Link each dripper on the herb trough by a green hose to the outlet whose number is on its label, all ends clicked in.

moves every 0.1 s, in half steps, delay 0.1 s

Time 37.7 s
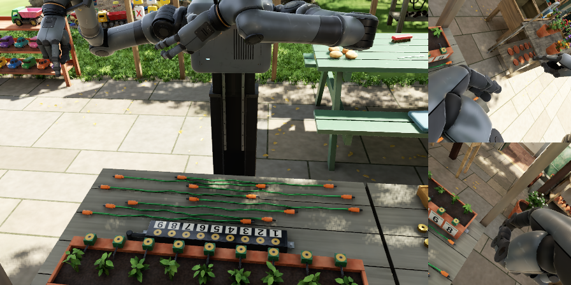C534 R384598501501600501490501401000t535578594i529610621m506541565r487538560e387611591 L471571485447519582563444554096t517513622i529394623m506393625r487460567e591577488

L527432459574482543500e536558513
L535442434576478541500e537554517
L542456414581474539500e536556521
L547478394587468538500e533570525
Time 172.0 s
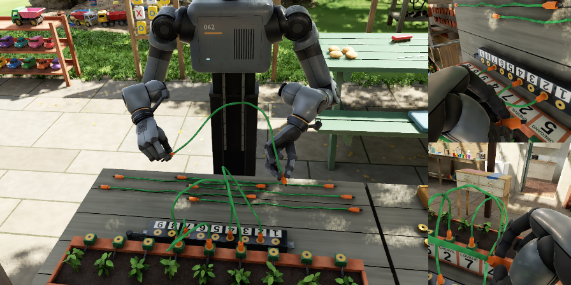C534 R460659459553582479490482402000t518534606i525556608m506545563r486543556e429659574 L538662448499560420590465473004t516466623i524442625m506448624r487458557e597656552

R500612525508502492500 L415420485490496500500e456502429
R519616525508502492500t504513495 L415422487490498500500t502481493i499511496r500499499e450498426
R527616525508500492500 L415420487488498499500t503478492i499512496m500510495e446492425
R527616525508500492500 L417422488488498499500t503475491i499513495m500511494e442486424
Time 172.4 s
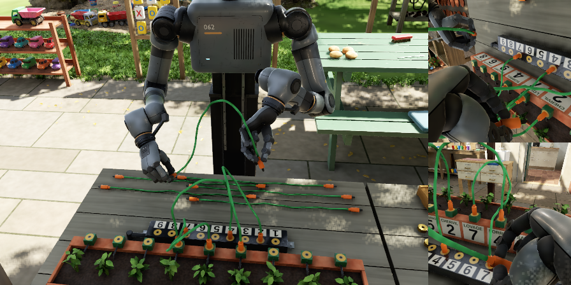C534 R461683465559579484488488401000t518534606i525556609m506545563r486543556e433659585 L520645445502553415590462478004t516466623i524442625m506448624r486457557e588656537

R525610523508502492500 L422428489490498500500t503474490i499514495m500512494e445482431
R522602520508502492500 L433440490492498500500i499514494
R515588514506500491500 L452456492494498501500t504474489m500513493
R508572508506500493500 L472474497i499515494
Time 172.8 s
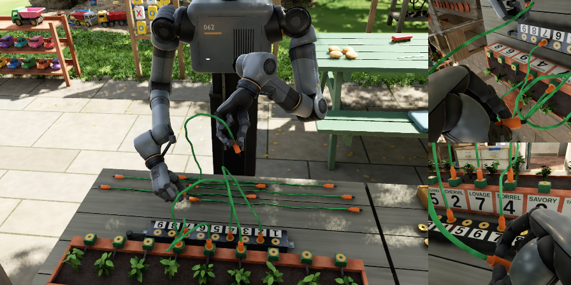C534 R466706470564576488487495401000t519534607i525557609m506545563r486543556e437659588 L505630443504547412590460483003t516465623i524442625m506448624r486457556e576652522

R503554503505500495500 L488488499t504474490i499514495
R502538500505500495500t502508496i499491494 Lt503477491i499513495m500511494
R500522500503500497500t501502499i500498499 Lt502481493i499511496m500509495
R500512500502500499500t500499500i500501500 Lm500509496
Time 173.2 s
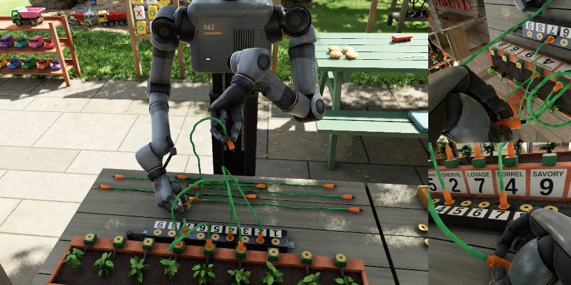C534 R467716471567574491487499401001t519534607i525557609m506545563r486543556e436660586 L502628442504546412590460483003t516465623i524442625m506449624r486457556e573651518

Rt500499500i500501500
R496498501t500498500i500502500
R487490503t500498500i500502500
R474482504t500493501i501508500m500499503r500499503
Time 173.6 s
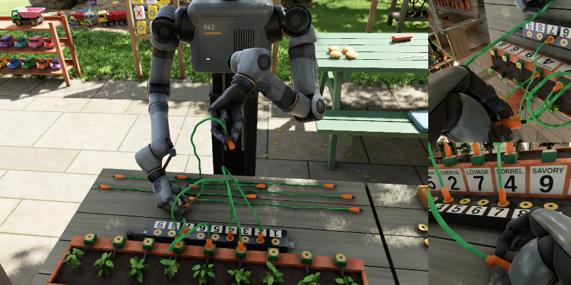C534 R467717471567574491487500401004t519531607i525559609m506545563r486543556e436660585 L503628442504546411590460483003t516466623i524442625m506449625r486457556e573651518

R457468506t499489501i501512500m500500506r500499505 L500498500
R446456511t499492500m500500506r500499505
R444444519t499496500m500500506r500499505
R449436533m500500505r500499505
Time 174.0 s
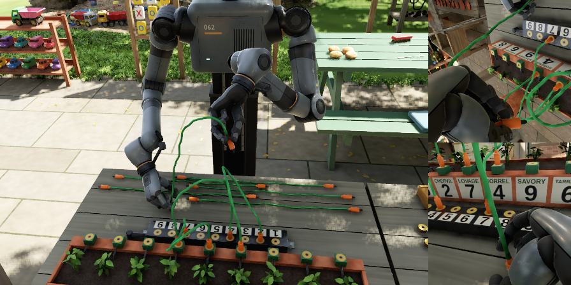C534 R457709473567574491487500401019t518522607i526570609m506545569r487542561e430657588 L503628442504546411590460483003t516466623i524442625m506449625r486457556e573651518

R457428549m500499505r500499505
R468424562
R477424568
R482434564
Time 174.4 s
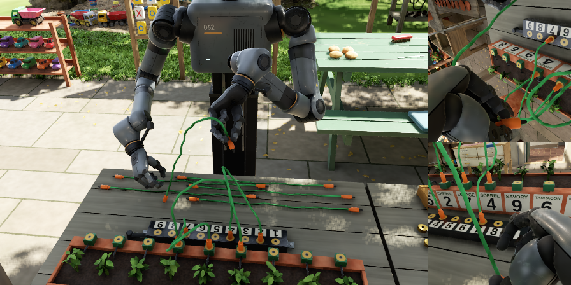C534 R448694483567574491486500401019t518521608i526571609m506544575r487540566e424651599 L503628442504546411590460483003t516466623i524442625m506449625r486457556e573651518

R489452545
R493470527
R497486512
hold
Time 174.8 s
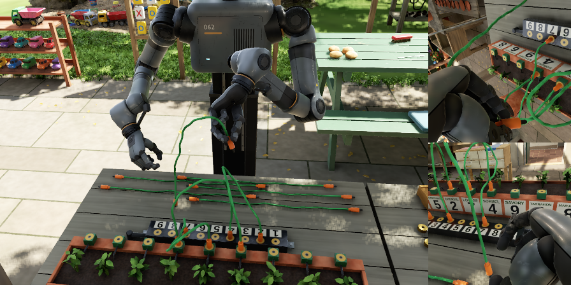C534 R446685492567574491486500401019t518521608i526571609m506543575r487540567e423645609 L503628442504546411590460483003t516466623i524442625m506449625r486457556e573651518

hold
hold
hold
Rt500499501i500501502m500500501
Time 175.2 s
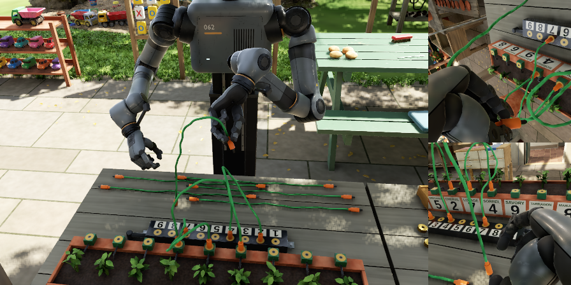C534 R446685492567573491487500401019t518521608i526571609m506543575r487540567e422644610 L503628442504546411590460483003t516466623i524442625m506449625r486457556e573651518

Rt499495508i500508510m500501512
Rt499483514i502521515m500513532
Rt499472513i502528511m500542545
Rt500473506i502522504m500555536
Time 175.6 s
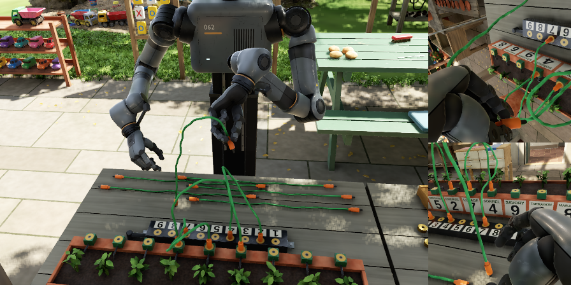C534 R446685492567573491487500401041t517511619i527587623m506549599r487540567e422644610 L503628442504546411590460483003t516466623i524442625m506449625r486457556e573651518

Rm500549516
Rt501492499i501506499m500528502
hold
hold
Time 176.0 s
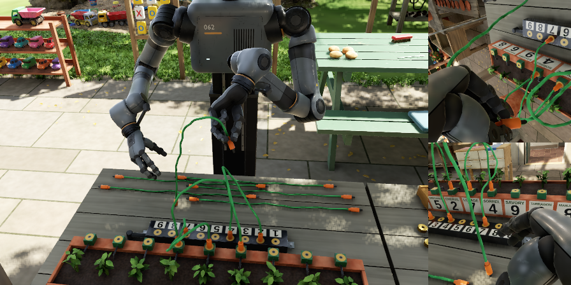C534 R446685492567573491487500401096t517488622i529606624m506605625r487540567e422644610 L503628442504546411590460483003t516466623i524442625m506449625r486457556e573651518

hold
R504500499488484514500t500505501i499495501m500494500
R509500498477466527500t500510502i499489502m500488500
R511500497471456534500t500515501i499488501m500488500e467488484
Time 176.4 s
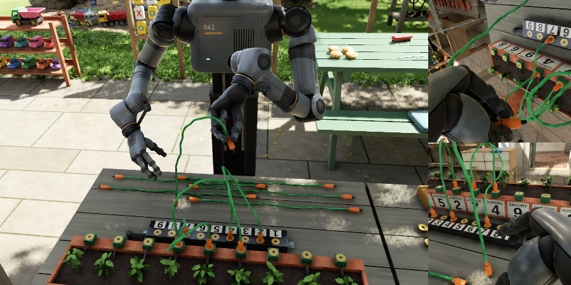C534 R446685492563577492495494400096t517490623i529603624m506603624r487540567e421644610 L503628442504546411590460483003t516466623i524442625m506449625r486457556e573651518

R511500497471454536500t499514500i499488500m500488500
R513500497470454538500t499511500i499490500m500488500
R513500499468452539500t500512500i499489500m500488500
R512502501468452539500t500514500i499489500m500488500
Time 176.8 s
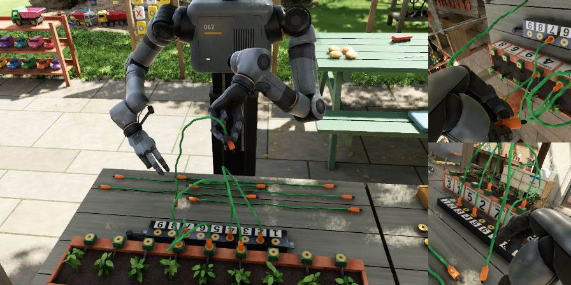C534 R448685491543590491532476408064t517506623i527588625m506587625r487540567e414641606 L503628442504546411590460483003t516466623i524442625m506449625r486457556e573651518

R512502501468452539500t500513500i499489500m500488500
R513504499470452540500t500510500i499488500m500488500
R513504499470452540500t500501500i500498500m500498500
R512502501468452537500t501510498i500494499m500495499r500500498
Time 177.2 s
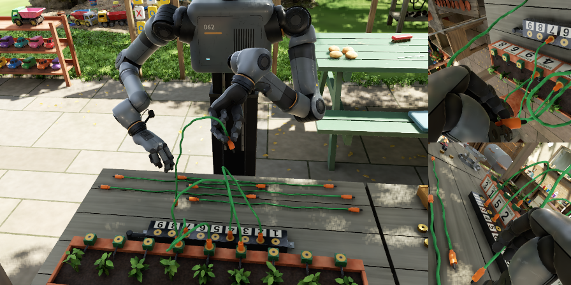C534 R450687491520596480569472434035t517521624i526573625m506573625r487540567e406637602 L503628442504546411590460483003t516466623i524442625m506449625r486457556e573651518

R512504503468452537500t500501500i500497500m500498500r500500501
R512504503468454539500t500504499i500495499m500497499r500499500
R510504500468454539500t501512497i499491498m500493498r500500498
R510506502470452540500t500501500i500499500m500499500r500501500
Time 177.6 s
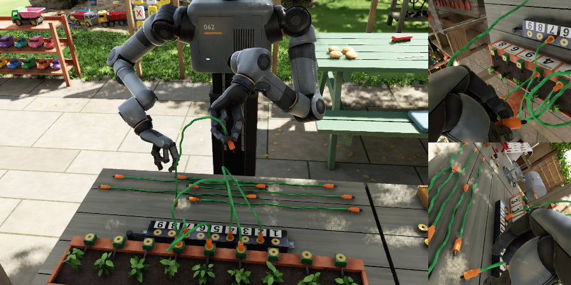C534 R452687491503592461593484468028t517525623i526569624m506570624r487540566e400632598 L503628442504546411590460483003t516466623i524442625m506449625r486457556e573651518

R510508502470452538500t500507499i500497500m500496500r500501499e482484483
R511506499471456534500t499492502i500505501m500503501r500500502
R514504495476462531500
R517502488482472524500m500503501
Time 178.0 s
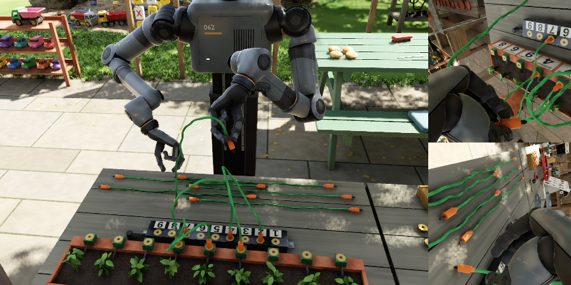C534 R454688490496581441600507503023t517528623i525568624m506568624r487541566e396628594 L503628442504546411590460483003t516466623i524442625m506449625r486457556e573651518

R521502481488482514500
R525502475494492507500
R525500475
R517500480
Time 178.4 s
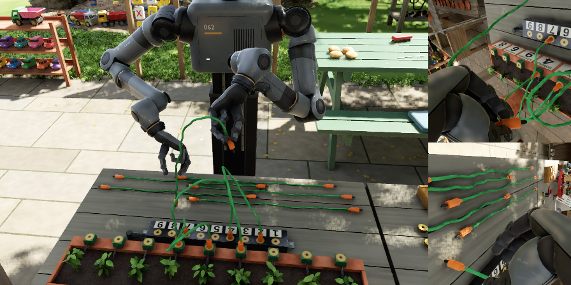C534 R458688486496575434598518513030t517523623i526570624m506570625r487540567e396631589 L503628442504546411590460483003t516466623i524442625m506449625r486457556e573651518

R512500486
hold
hold
hold
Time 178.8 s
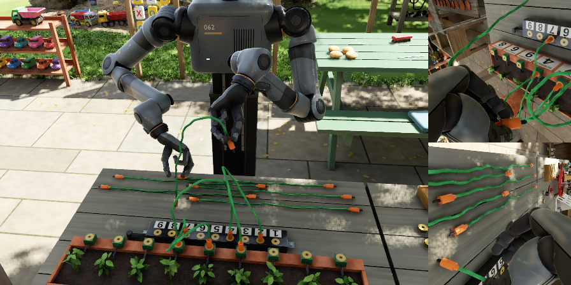C534 R460689483495575434598517513030t517523623i526570624m506570625r487540567e398634585 L503628442504546411590460483003t516466623i524442625m506449625r486457556e573651518

R497524497505500497500
R493550494510502494500
R492564490510502494500e512518484
R492564490510502494500e513520481
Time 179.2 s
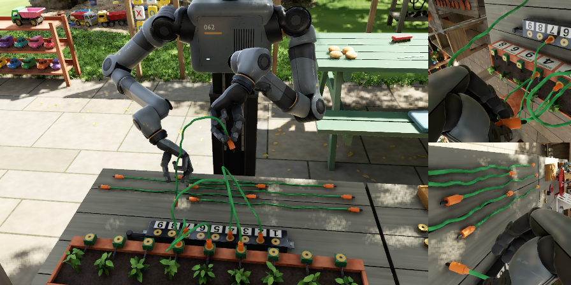C534 R460696483497578438598514513030t517523624i526570624m506570625r487540567e398635584 L503628442504546411590460483003t516466623i524442625m506449625r486457556e573651518

R495556488508502494500e510516478
R498544485505500497500e508514477
R499530487502500499500e509512482
R500516490
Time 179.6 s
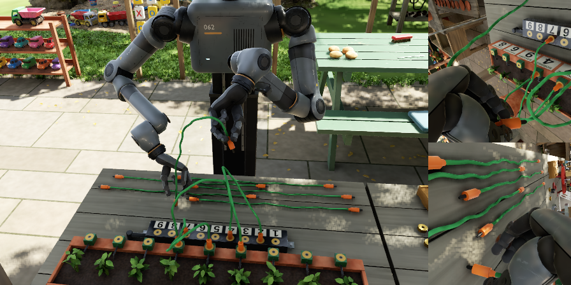C534 R459707480499581442599511513030t517523624i526570624m506570625r487540567e400639579 L503628442504546411590460483003t516466623i524442625m506449625r486457556e573651518

R499506494
hold
R500500500
hold
hold
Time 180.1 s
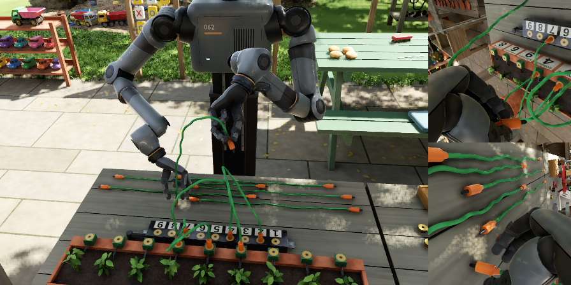C534 R459708479499581442599510513030t517523624i526570624m506570625r487540567e401640578 L503628442504546411590460483003t516466623i524442625m506449625r486457556e573651518

R499506494
R501512488t500503500i500498500m500497500
R501512488t500505500i500496500m500495500
R500508492t500505500i500496500m500495500
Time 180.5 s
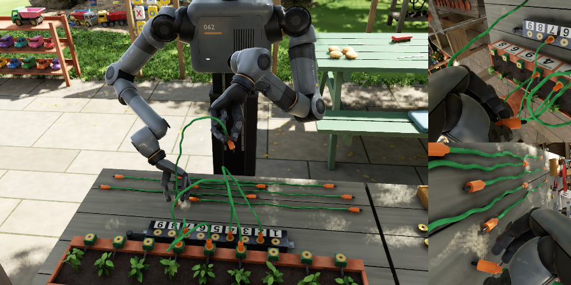C534 R459710477499581442599510513028t517525624i526569624m506568625r487540567e402641577 L503628442504546411590460483003t516466623i524442625m506449625r486457556e573651518

R499504496t500505500i500496500m500495500
R500502500t500504500i500496500m500495500
Rt500504500i500496500m500495500
Rt500504500i500496500m500495500
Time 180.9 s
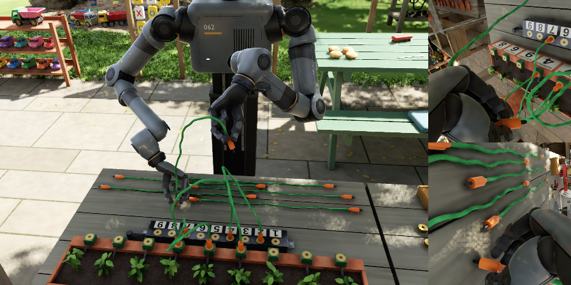C534 R459711476499581442599510513016t517530624i525564624m506562625r487540567e402641575 L503628442504546411590460483003t516466623i524442625m506449625r486457556e573651518

Rt500504500i500496500m500495500
Rt500504500i500495500m500495500
Rt500502500i500497500m500495500
Rt500501500i500499500m500499500
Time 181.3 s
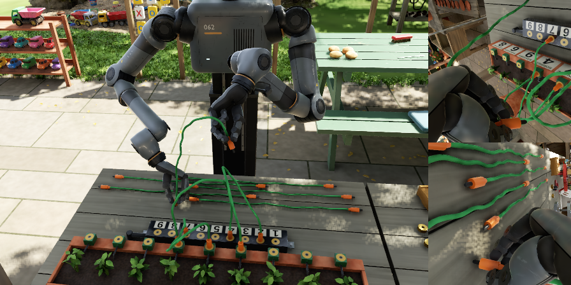C534 R459711476499581442599510513008t517533624i525560625m506556625r487540567e402641576 L503628442504546411590460483003t516466623i524442625m506449625r486457556e573651518

Rt501510497i500495498m500496497r500500499
Rt502520493i499491497m500492495r500500497
Rt503523491i499489496m500490494
Rt503523491i499488496m500490495r500500497
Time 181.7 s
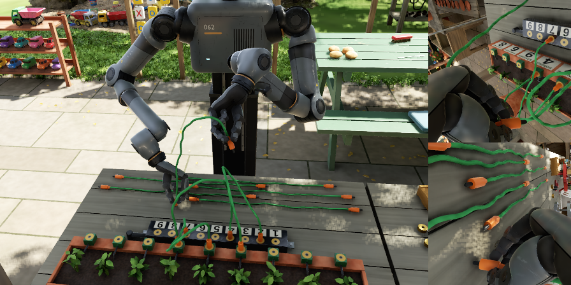C534 R459711476499581442599510513005t516535623i525559625m506555624r487540565e402641576 L503628442504546411590460483003t516466623i524442625m506449625r486457556e573651518

Rr500500497
R500498500t503523491m500490495r500500497 L502502500
R502482500498502500500i499487495m500489495r500500497 L516522485503502503500
R504462499495506497500t504524490r500500497 L535546467510502509500
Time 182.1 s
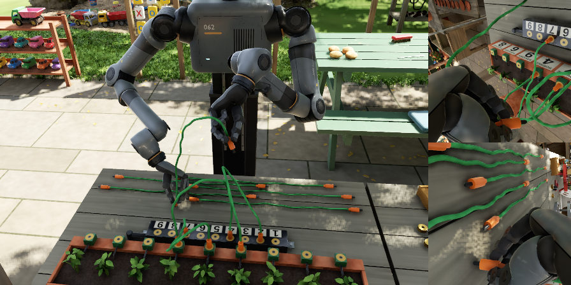C534 R459711476499581442599510513004t516536623i525559625m506554624r487540562e402641576 L503629442504546412590460483003t516465623i524442625m506449625r486457556e573651518

R517452490493508494500t504525490 L550562455514504512500
R534454480494510492500i499486495m500489494r500501497 L558570450515506514500e528510529
R557460462492510492500 L560574449515506514500e523508524
R576468449491510494500 L558576448515506514500
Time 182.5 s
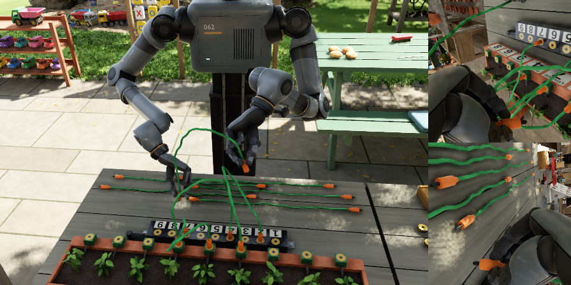C534 R464701473499579438600506506004t516536623i525559625m506554624r487541558e403642577 L513643432496555417592470476003t516465623i524442625m506449625r486457556e579653523

R589474441493512494500m500488494r500501499e574560460 L559576446515506514500
R593476439493512494500e583556457 L559576446515504514500
R588482437492510492500e581546454 L558574448517504514500
R573488438492510492500 L554572449515506514500t503479493i499512496m500509495
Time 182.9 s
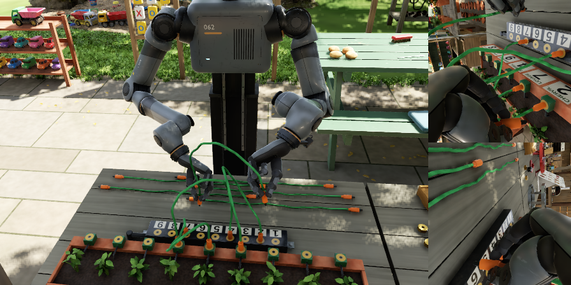C534 R483695460497575434600502498003t516537623i525560625m506553624r487542557e417653570 L525659421487564424594483470003t516465623i524442625m506449625r486457556e583652525

R548500440492510492500 L541566450516506512500t503477491i499513495m500510494
R524512438491510494500 L526560453516506512500t503479493i499512496m500509495
R506518444491510494500 L510550459516506512500t503477491i499514495m500511494
R496520450493508494500 L498542465514504512500t503474490i499515494m500512493
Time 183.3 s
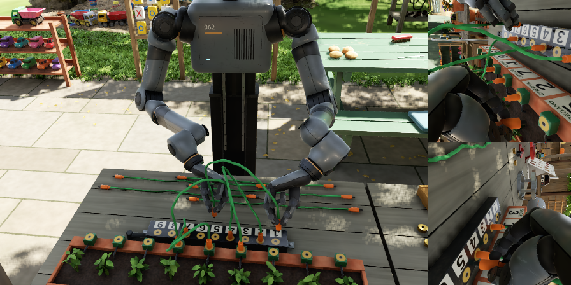C534 R492696447496572430599496491003t516537623i525560625m506553624r486542557e430658560 L533673411477570433593496465003t516465624i524442625m506449625r486457556e584648518

R493516461495506495500 L494528474510502509500t504473489i499516494
R494512476495504497500 L494516484507502506500
R497504489 L498506493t503474490i499515494
R499500498500502500500 L500502500t503480493i499512496m500509495
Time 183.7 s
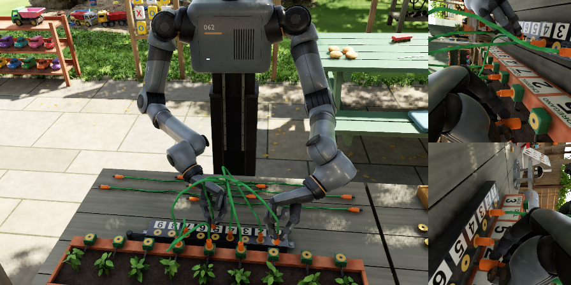C534 R491699439496569428599493487003t516537623i525560625m506553624r486542557e433658555 L532679406472573438593504463003t516465623i524442625m506449625r486457556e580644511

hold
R500500502500500500500
hold
R500502500
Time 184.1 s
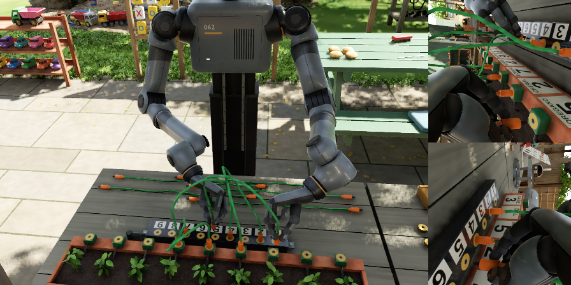C534 R491699439495569428599493486003t516537623i525560625m506553624r486542557e433658555 L532679406472573438593504463003t516465624i524442626m506449625r486457556e580644511

R503506497 L498504500499500506500
R506510491 L499510498495498513500
R507514489 L499514498494498517500
R504514491 L499512498494500517500
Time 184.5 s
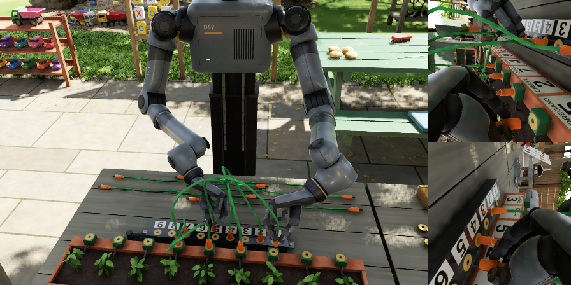C534 R491701438495569428599493486003t516537623i525560625m506553624r486542557e434658554 L532680405468570436593509463003t516465624i524442626m506449625r486457556e580644511

R503510495 L499508498497500512500
R500508498
R500508500
R500508502
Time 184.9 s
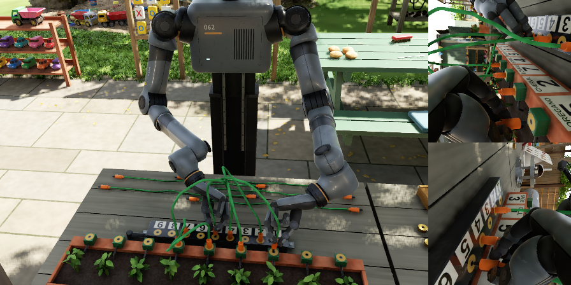C534 R492703437495569428599493486003t516537623i525560625m506553624r486542557e435658553 L531682405463567435592515463003t516465624i524442626m506449625r486457556e579645512

R500508502
R500508502
R500508502
hold
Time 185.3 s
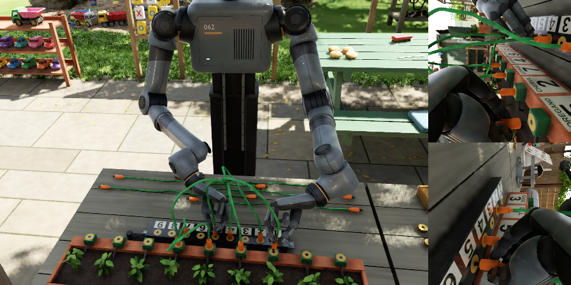C534 R492704437495569427599492486003t516537623i525560625m506553624r486542557e435658553 L531682405463567435592514463003t516465624i524442626m506449625r486457556e579645512

hold
L499502498
L497504497
L497506497
L498508500
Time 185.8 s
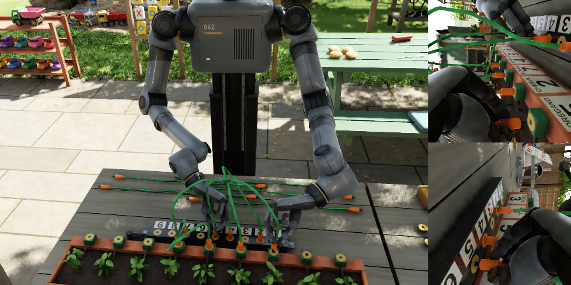C534 R492704437495569427599492486003t516537623i525560625m506553624r486542557e435658553 L531682405463567435592514463003t516465624i524442626m506449625r486457556e578645512

L500508500
L500510500
L500510500
L500510500t503478492i499513495m500510495
